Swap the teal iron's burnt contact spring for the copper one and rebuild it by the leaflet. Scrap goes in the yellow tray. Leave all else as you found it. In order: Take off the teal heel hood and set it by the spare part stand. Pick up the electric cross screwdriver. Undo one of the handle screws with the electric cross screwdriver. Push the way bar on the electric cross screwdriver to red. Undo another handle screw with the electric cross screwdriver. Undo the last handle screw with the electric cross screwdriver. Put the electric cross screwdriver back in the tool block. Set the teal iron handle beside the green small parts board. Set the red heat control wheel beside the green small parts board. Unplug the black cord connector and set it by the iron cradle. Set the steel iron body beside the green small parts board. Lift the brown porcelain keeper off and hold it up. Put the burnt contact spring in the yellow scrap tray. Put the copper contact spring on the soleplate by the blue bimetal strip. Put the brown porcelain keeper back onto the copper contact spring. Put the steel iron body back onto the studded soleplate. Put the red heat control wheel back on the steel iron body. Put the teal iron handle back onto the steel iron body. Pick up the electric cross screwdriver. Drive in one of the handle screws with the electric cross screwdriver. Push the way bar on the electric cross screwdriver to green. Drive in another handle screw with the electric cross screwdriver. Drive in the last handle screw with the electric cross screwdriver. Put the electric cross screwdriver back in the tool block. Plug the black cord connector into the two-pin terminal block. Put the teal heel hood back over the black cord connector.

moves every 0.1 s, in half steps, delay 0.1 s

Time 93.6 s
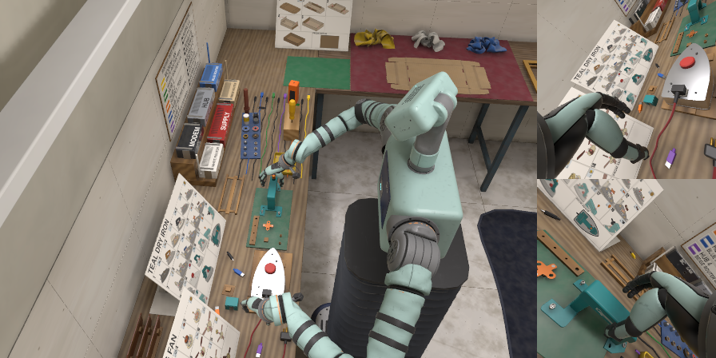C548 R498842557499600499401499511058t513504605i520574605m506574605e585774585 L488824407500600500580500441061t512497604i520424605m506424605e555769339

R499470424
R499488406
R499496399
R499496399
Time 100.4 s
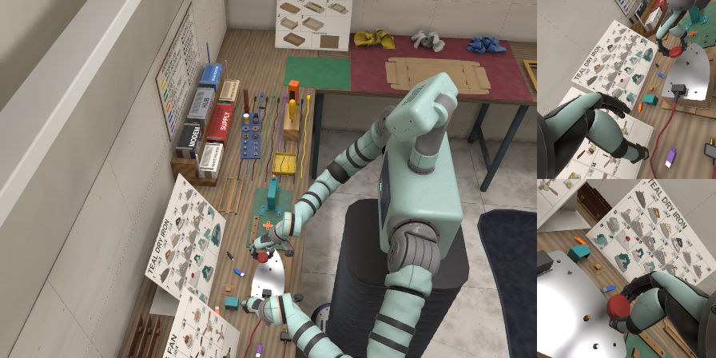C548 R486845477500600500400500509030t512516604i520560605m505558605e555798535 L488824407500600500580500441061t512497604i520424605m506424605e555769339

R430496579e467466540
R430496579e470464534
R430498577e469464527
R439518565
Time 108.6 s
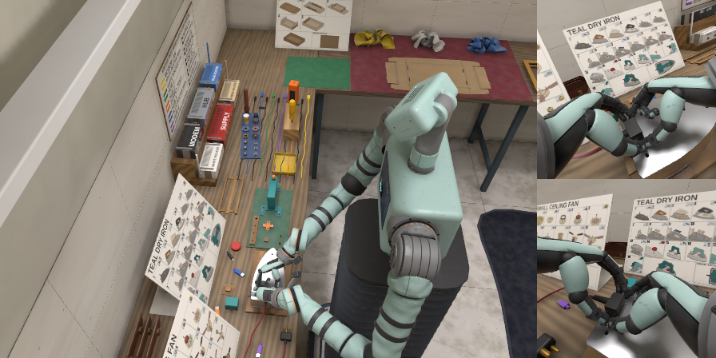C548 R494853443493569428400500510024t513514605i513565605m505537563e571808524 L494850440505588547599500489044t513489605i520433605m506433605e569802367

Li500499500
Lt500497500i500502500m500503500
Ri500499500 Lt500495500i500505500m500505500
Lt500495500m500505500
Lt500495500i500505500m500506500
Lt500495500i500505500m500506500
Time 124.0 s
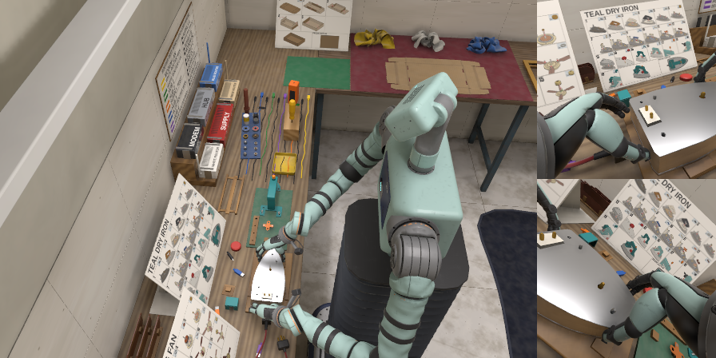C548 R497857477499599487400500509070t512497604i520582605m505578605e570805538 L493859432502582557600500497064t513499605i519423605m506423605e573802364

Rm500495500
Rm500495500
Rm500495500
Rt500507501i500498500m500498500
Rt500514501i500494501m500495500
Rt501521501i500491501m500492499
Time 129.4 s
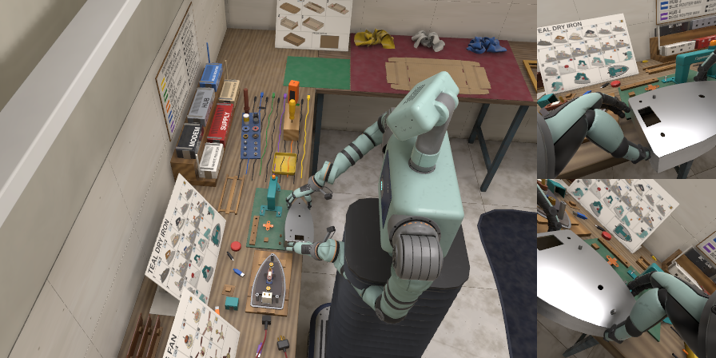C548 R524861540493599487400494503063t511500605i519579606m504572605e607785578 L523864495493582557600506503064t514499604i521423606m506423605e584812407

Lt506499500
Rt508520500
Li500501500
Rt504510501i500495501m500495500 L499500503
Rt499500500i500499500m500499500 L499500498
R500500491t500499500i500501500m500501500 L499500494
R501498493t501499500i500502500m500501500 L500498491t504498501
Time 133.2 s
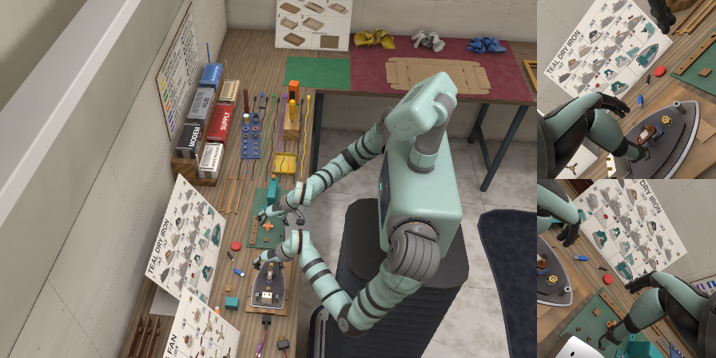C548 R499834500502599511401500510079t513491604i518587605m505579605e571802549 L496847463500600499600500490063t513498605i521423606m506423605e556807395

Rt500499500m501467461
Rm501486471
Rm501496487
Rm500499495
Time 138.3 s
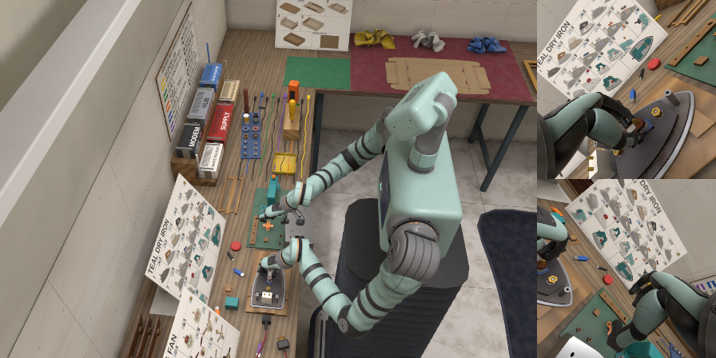C548 R500834500502599511401500510032t513508592i513571593m505536562e571802549 L496856462500600500599500489015t513475605i520446605m506449606e556807395

Li500505500
Lt500500499i500505500
Lt501490498i499502499m499506498
Lt502483495i499505498m499509497
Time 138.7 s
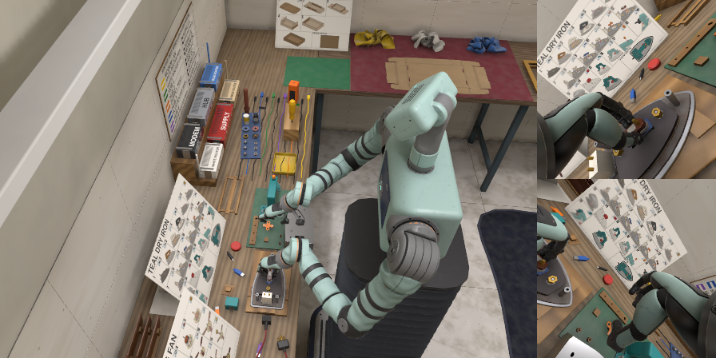C548 R500834500502599511401501510032t513508592i513571593m505536562e571802549 L496856463500600500599500489012t513474605i520450606m505450605e556807395

Lt502478492i498508496m499511495
hold
L502494499t502481493
L502490499
L502484499i499509497
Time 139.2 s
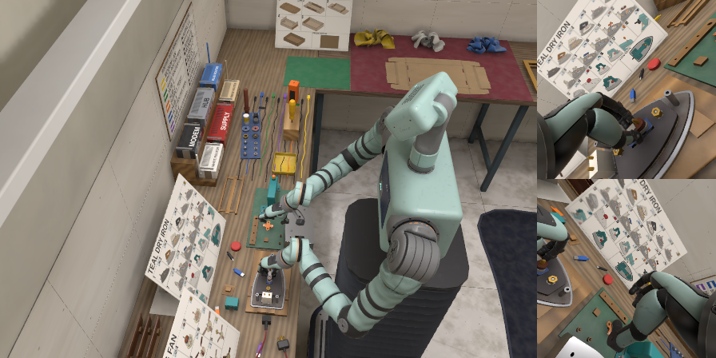C548 R500834500502599510401501510032t513508592i513571593m505536562e571802549 L496856462500600500599500489010t513473604i519450605m505450605e556807395

L502482499e494498497
L502478499
L502474499
L502474499
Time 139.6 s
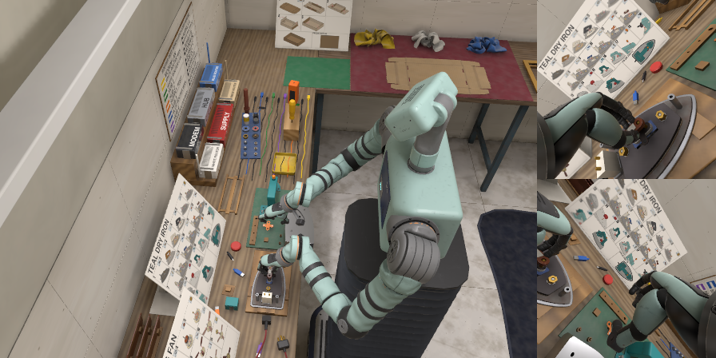C548 R500834500502599511401500510032t513508592i513571593m505536562e571802549 L496852462500600500599500489010t513473604i520450605m505450605e556807394

L502476499
L502484499
L502492499
hold
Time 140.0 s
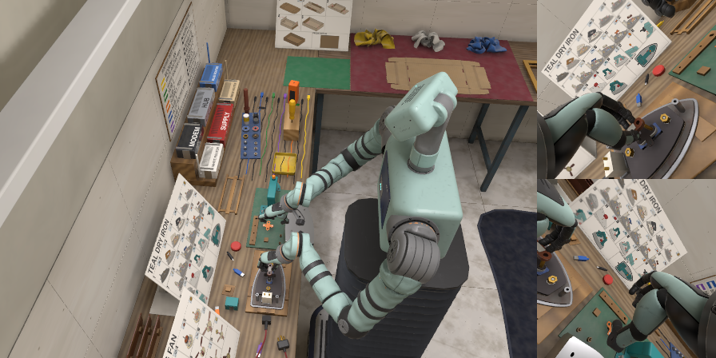C548 R500834500502599510401500510032t513508592i513571593m505536562e571802549 L496848462500600500599500489010t513473604i520450605m505450605e556807394

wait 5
Lt501481493m500510496
L502496499500502500500
L501488488500510500500
L500476473500520500500
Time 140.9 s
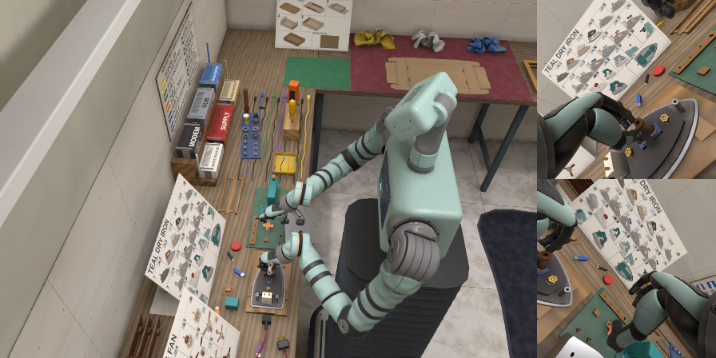C548 R500834500502599510401500510032t513508592i513571593m505536562e571802549 L496848462500600500599500488010t513473604i520450605m506450606e556807393

L499468458500528500500
L499462451500534500500e476470423
L498460449500536500500e471460418
R501498497 L498460449500536500500
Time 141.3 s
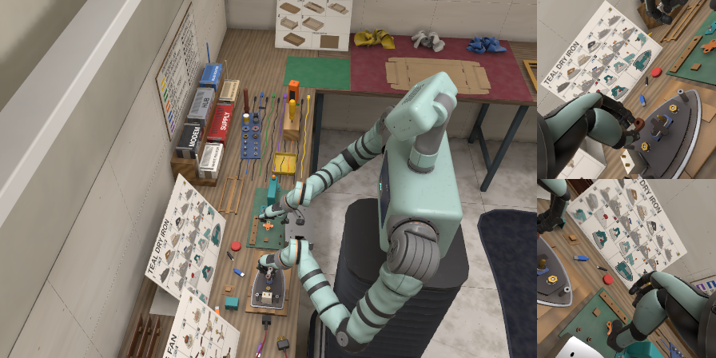C548 R500834500502599510401500510032t513508592i513571593m505536562e571802549 L495842454500600500595500469010t513473604i520450605m506450606e553803381

R501504479 L499460451500536500500
R499514458 L498460452499534498500
R496522439 L497460450499534498500
R495526426 L498458449502536499500
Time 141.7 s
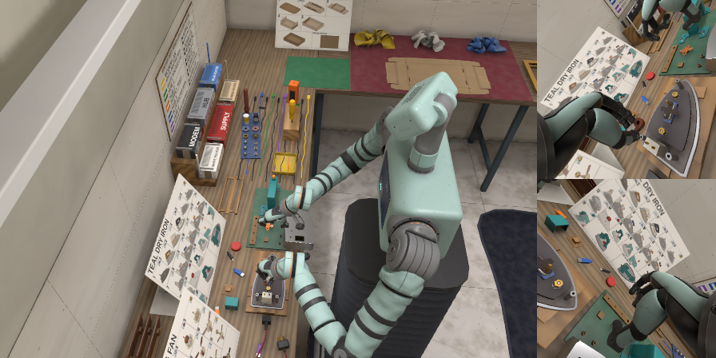C548 R499837494502599511401501510032t513508592i513571593m505536562e569804542 L495832442499600500581500442010t512473604i520450605m506450606e547789360

R495528421e476504440 L498460449501536497500
R494528420e472500442 L498460452499536498500
R495528421e475498439 L499464458500530500500
R495528426e479498439 L499470467500524500500
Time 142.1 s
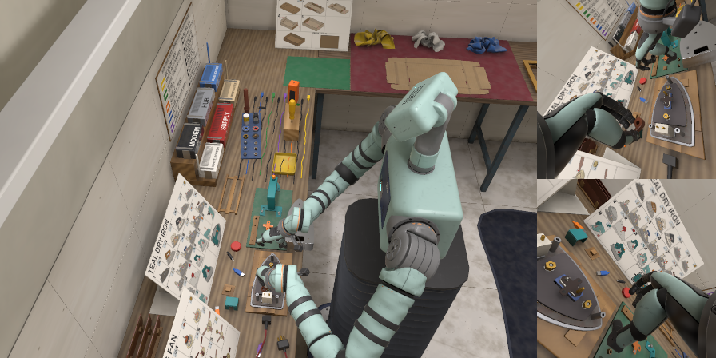C548 R497844476502599511401501510032t513508592i513571593m505536562e563804528 L494824431499600500563500422010t512473604i520450605m506450606e545775348

R497522438e482494448 L500482482500514500500
R498516454e486494460
R501506475e492496480
L502496504499500498500
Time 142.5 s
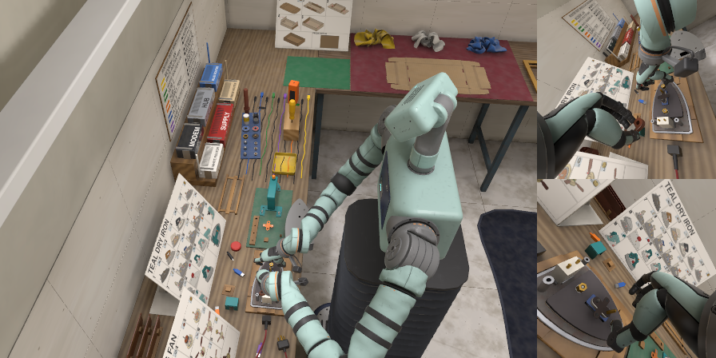C548 R496849463502599511401501510032t513508592i513571593m505536562e560803519 L494822428499600500556501417010t512473604i520450605m506450606e544771346

R503498501
hold
hold
hold
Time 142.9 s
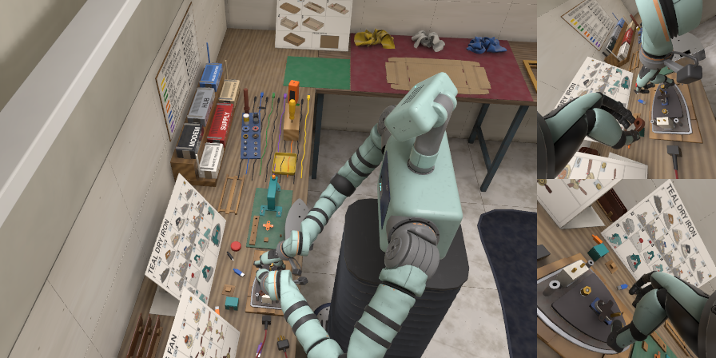C548 R496849462502599511401500510032t513508592i513571593m505536562e560803519 L494821428500600500556500417010t512473604i520450605m506450606e544771346

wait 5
Rt500499502i500502503
Rt501495508i499507509
Rt501489511i499513511
Rt499485509i501513507
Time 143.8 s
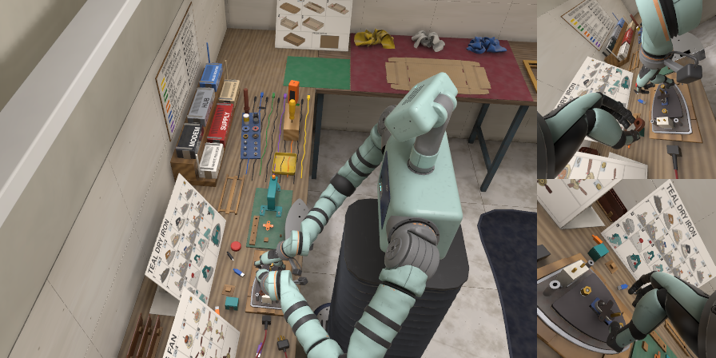C548 R496849463502599511401500510039t514505597i512577600m505536562e560803519 L494821428500600500556500417010t512473604i520450605m506450606e544771346

Rt500488504i501509502
Rt500493500
Rt500497500
Rt499498500
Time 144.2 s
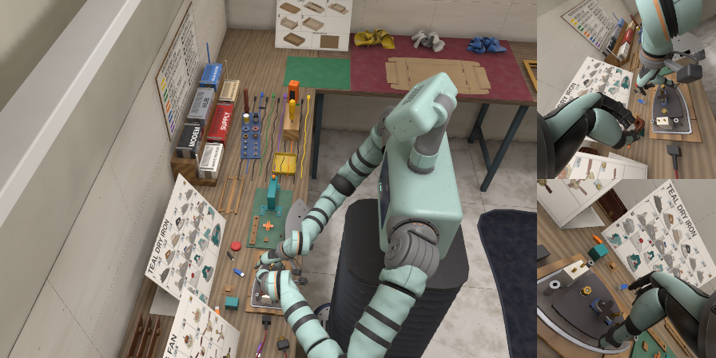C548 R496849463502599511401500510059t513491603i513589604m505536562e560803519 L494821428500600500556500417010t512473604i520450605m506450606e544771346

hold
hold
hold
R502498504t500502501i500498501
R502504504t500508501i500489501
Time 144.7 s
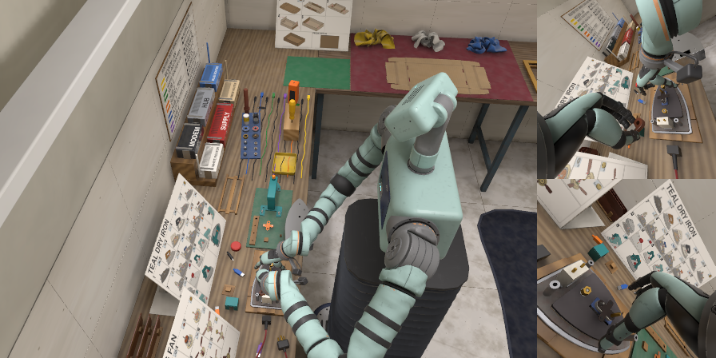C548 R496849463502599511401500510060t512490603i513589604m505536562e560803519 L494821428500600500556500417010t512473604i520450605m506450606e544771346

R501512502t500513501i500484501
R501514502t500512500i500487500
R501512502t500511500i500495500
R499512503t500505500i500497500
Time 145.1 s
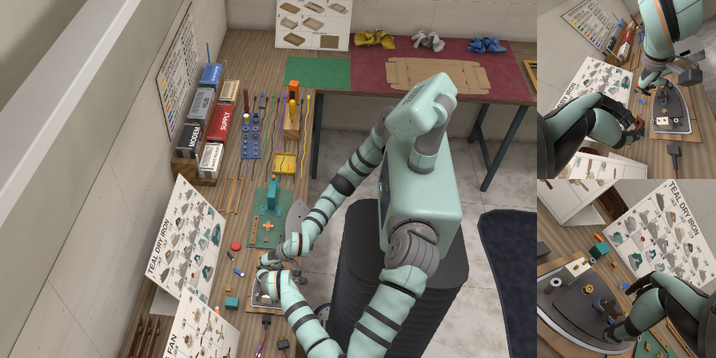C548 R496852463502599511401501510039t513503605i513573605m505536562e560803519 L494821428500600500556500417010t512473604i520450605m506450606e544771346

R499512503499500503500t500504500i500495500
R501512502t501508500i501490500m500500499
R503512501t500502500i500497500m501500500
R503510501t500499500i500503500m500500501
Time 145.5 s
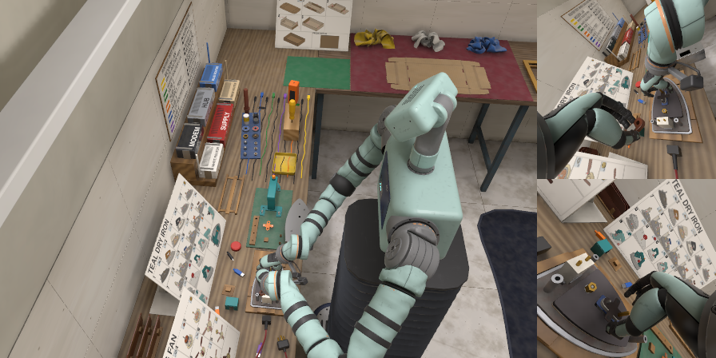C548 R496856463501599510401500510028t513511605i513566605m505536562e560803518 L494821428500600500556500417010t512473604i520450605m506450606e544771346

R502508504m500500501
R501506502
R501506502
R503508501 Lt503481493i498509496m498511495
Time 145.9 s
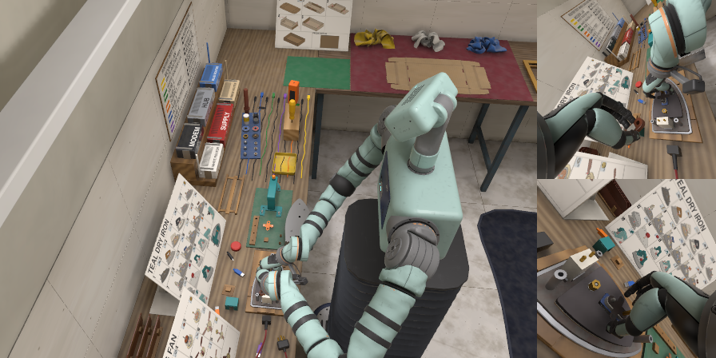C548 R496858463501599510401499510032t513508605i513570605m505536563e560803518 L494821428500600500556500417010t512473604i520450605m506450606e544771346

R503508501
hold
hold
hold
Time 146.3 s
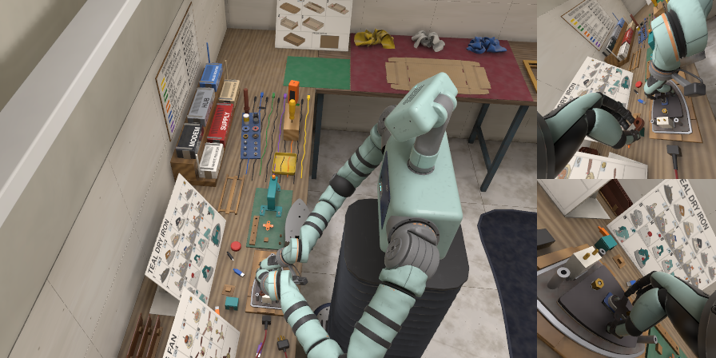C548 R496860463501599510401500510033t513508605i513570605m505537562e560803518 L494821428500600500556500417010t513473604i519450605m504451606e544771346

hold
Lt501481494
hold
hold
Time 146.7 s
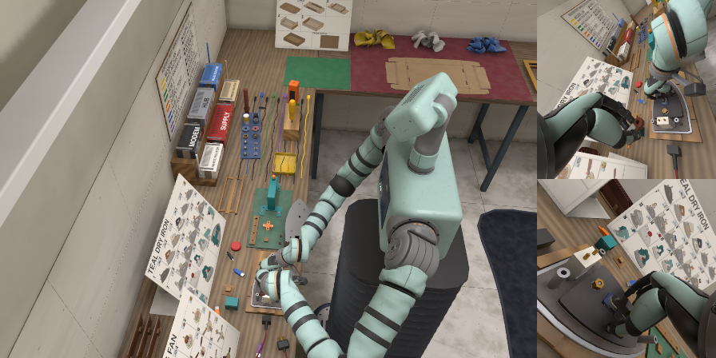C548 R496860463501599511401500510033t513508605i513570605m505537562e560803518 L494821428500600500556500417010t514473605i519450605m504451606e544771346

Lt500481493m501509496
hold
Rt500505500i500494500
hold
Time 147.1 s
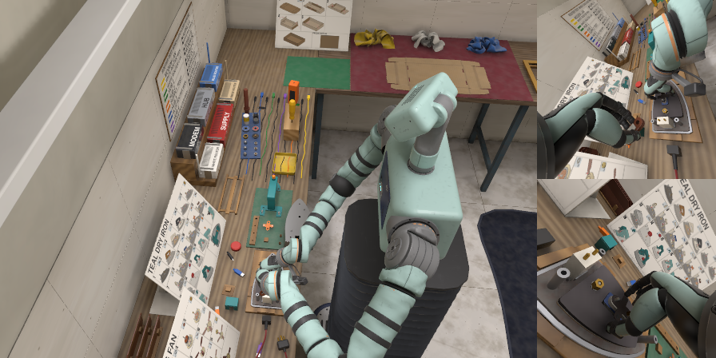C548 R496860463501599511401500510032t513508605i513570605m505537562e560803518 L494821428500600500556500417010t513473605i519450605m506451606e544771346

Rt500505500i500495500
Rt500504500i500495500
Rt500504500i500495500
Rt500499500i500495500
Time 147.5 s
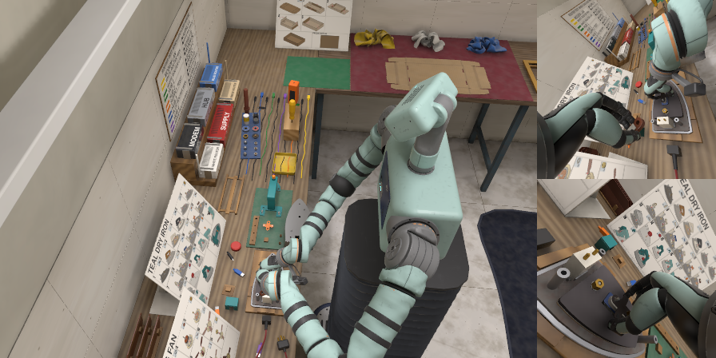C548 R496860463501599511401500510024t513513605i513563605m505537562e560803518 L494821428500600500556500417010t513473605i519450604m506451606e544771346

Rt500501500i500499500
Rt500505499i500497499m500500499
Rt501508499i501495499m500500497
Rt500506499i500496499
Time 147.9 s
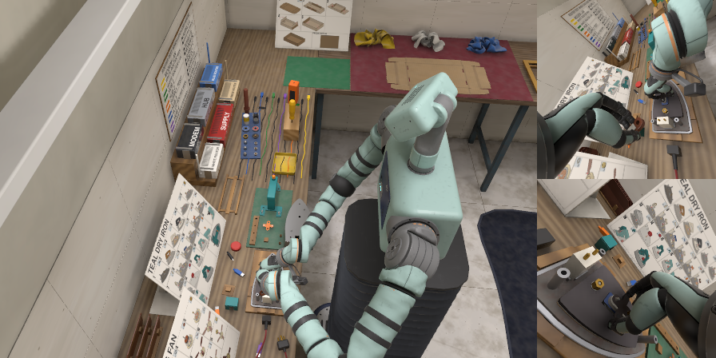C548 R496860463501599511401500510023t513513605i513560605m505537562e560803518 L494821428500600500556500417010t513473605i519450604m506451606e544771346

Rt500506500i500496500m500500497
Rt500503500i500498500m500500497
hold
Ri500498500
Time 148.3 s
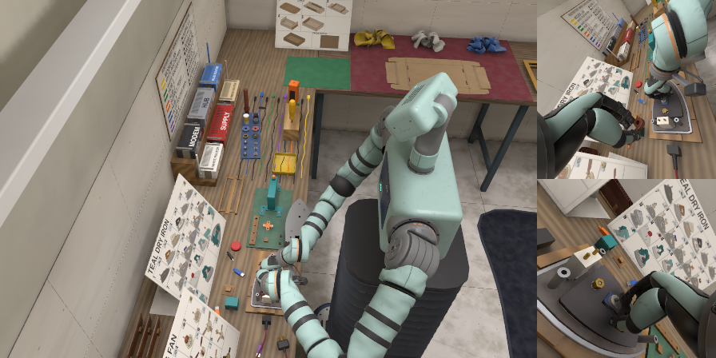C548 R496860463501599510401500510017t513517604i513557605m505537558e560803518 L494821428500600500556500417010t513473605i519450604m506451606e544771346

hold
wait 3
Lt499481492i499508497
hold
R502496504
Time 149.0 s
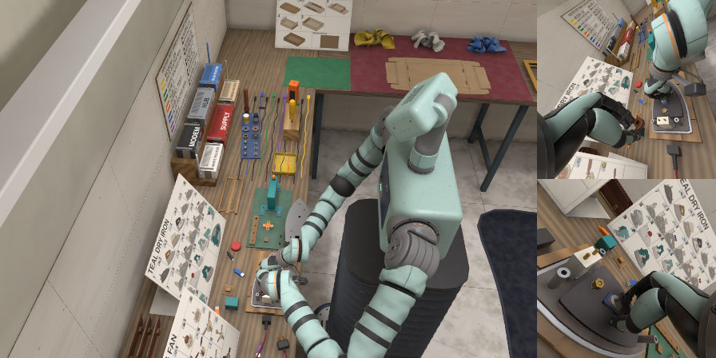C548 R496860463501599510401500510017t513517604i513557605m505537557e560803518 L494821428500600500556500417010t512473605i519450604m506450606e544771346

hold
hold
R502496504 Lt502481494m498511495
R502492504
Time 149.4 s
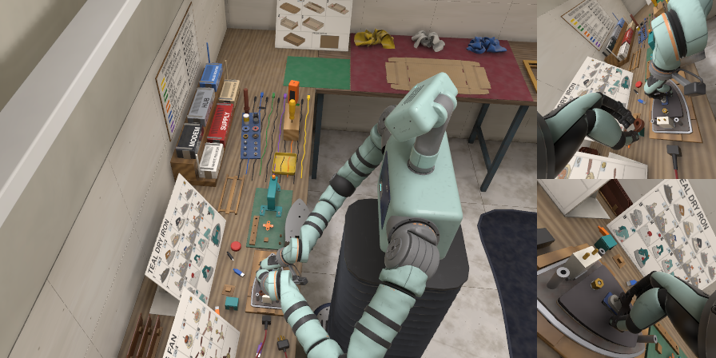C548 R496860463501599510401500510017t513517604i513557605m505537557e560803518 L494821428500600500556500417010t511473604i520450604m506450606e544771346

R504492503t499504499i501497499
R503492501
R501490502
R501490502t499505500i500496500
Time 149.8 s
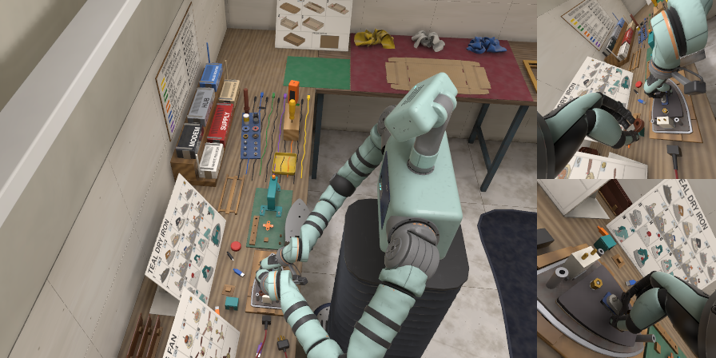C548 R496859463501599511401500510017t513517604i514557605m505537557e560803518 L494821428500600500556500417010t511473605i520450604m505450606e544771346

Rt499506499i500495499m500500499
R504492503t499507499i500494499
Rt499508499i500493499m500501498 Lt503481493
Rt499509498i500492498
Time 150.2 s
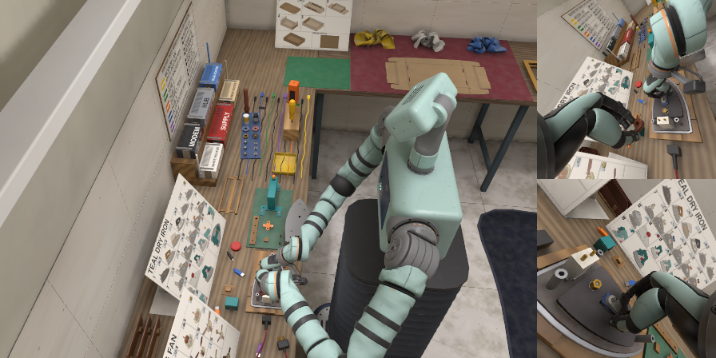C548 R496859463501599510401500510017t513517604i513557605m505537556e560803519 L494821428500600500556500417010t511473605i520450604m505450606e544771346

Rm500500498
Ri501492498m500500498
Rt499508499
hold
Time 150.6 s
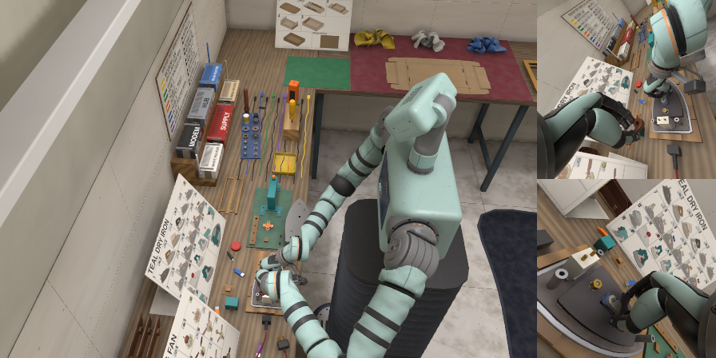C548 R496859463501599510401500510017t514518604i513557605m505537554e560803519 L494821428500600500556500417010t512473605i520450604m505450606e544771346

hold
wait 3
R501496502500502500500
R501498502500504500500
R501498502500504500500
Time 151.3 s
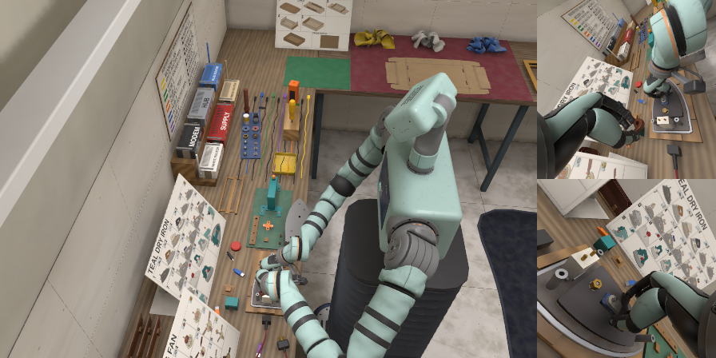C548 R496859463501599511401500511017t513517605i514556605m505537553e560803518 L494821428500600500556500417010t512473605i520450604m505450606e544771346

R503500501500504500500
R502502499500504500500
R501502502500504500500
R501500502
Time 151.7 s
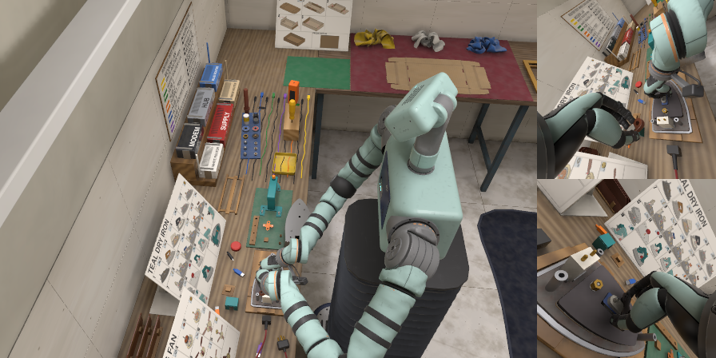C548 R496860463502599511401500514014t513519604i514555604m505537553e560803516 L494821428500600500556500417010t512473605i520450604m505450606e544771346

Rt499504499i500497500
Rt499502499i500499500m500500501
Rt499502500i500499500m500500502
Rm500500503
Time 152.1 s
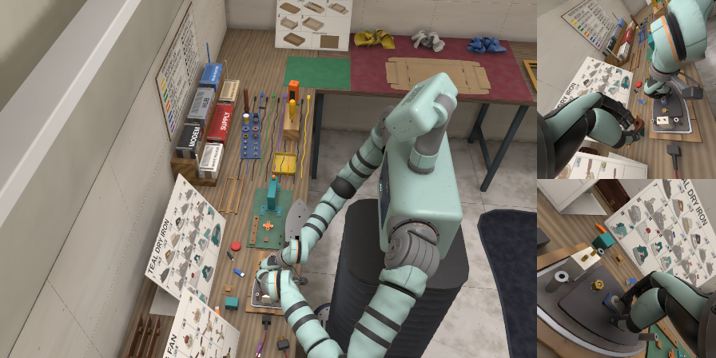C548 R496860463502599511401500515014t512519604i513555605m505537553e560803516 L494821428500600500556500417010t512473605i520450604m505450606e544771346

hold
hold
hold
R499496503
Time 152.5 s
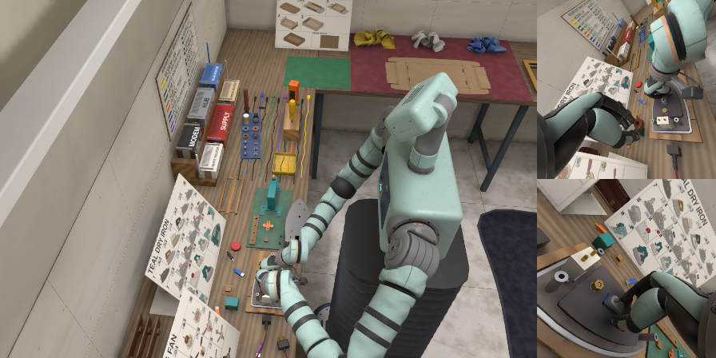C548 R496860463502599511401500515015t512518604i513555605m505537556e560803516 L494821428500600500556500417010t512473605i520450604m505450606e544771346

hold
hold
Lt504481493m500512494
Rt501505499i500497499
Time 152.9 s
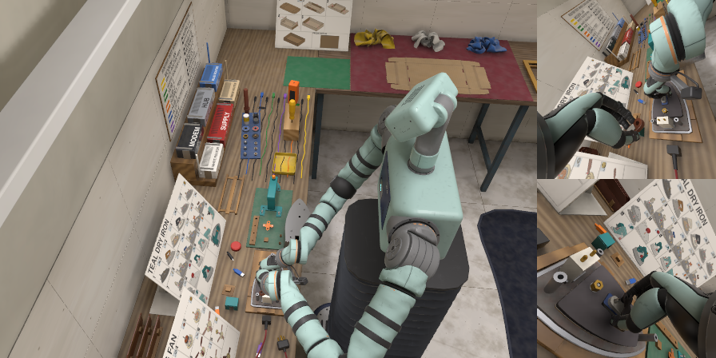C548 R495860463502599511401500515016t512518605i513555605m505537556e560803516 L494821428500600500556500417010t512473605i520450604m505450606e544771346

Rt501506499
Rt500507499i500496499m500500499
Rt499505499
Rt500501500i500499500
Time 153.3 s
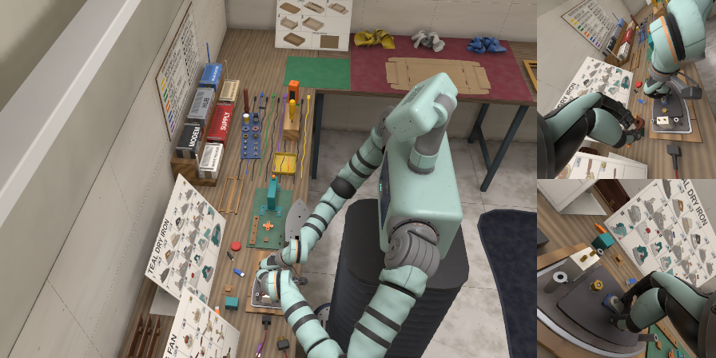C548 R495860463502599511401500515014t513519604i513554604m505537556e560803516 L494821428500600500556500417010t514473605i520450604m507451605e544771346

Rt500499500i500501500m500500501 Lt500480492m498510495
Rt500498500i500502500m500500501
Rt499498500i500502500
Rt499498500i500503500
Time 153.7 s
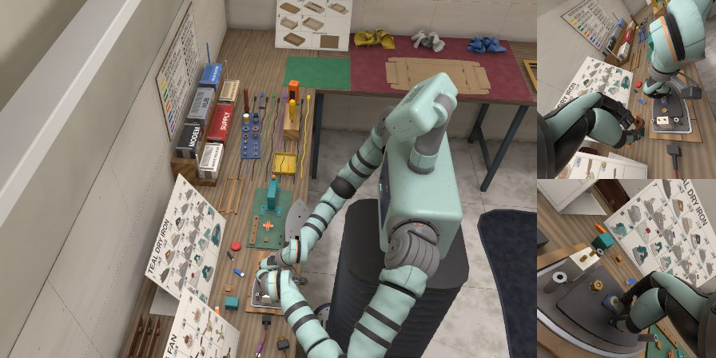C548 R495860463502599511401500515018t514516604i513556604m505537556e560803516 L494821428500600500556500417010t513473605i520450604m505451605e544771346

Rt500495500i500507501m500500501
Rt500493500i500510501m500499503
Ri500509501m500499504
Rt500497500m500500504
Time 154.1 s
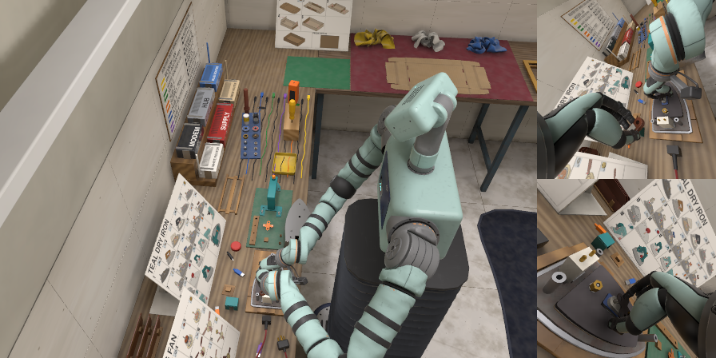C548 R495860463502599511401500515027t513511605i513565605m505537558e560803516 L494821428500600500556500417010t513473605i520450604m505451605e544771346

Ri500503500m500500503
hold
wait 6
R501496502t500495500i500506500
R501492502
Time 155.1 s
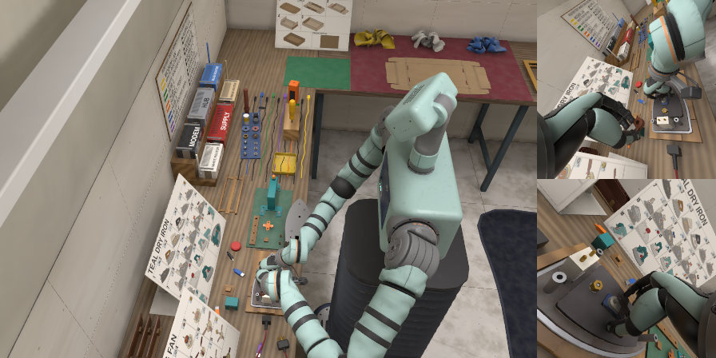C548 R495860463502599511401500515031t513509604i513569606m505536562e560803516 L494821428500600500556500417010t513473605i520450604m505451605e544771346

R501482502e496498505 Lt500481493i499508498
R503474501e497498506
R503470501
R503470501
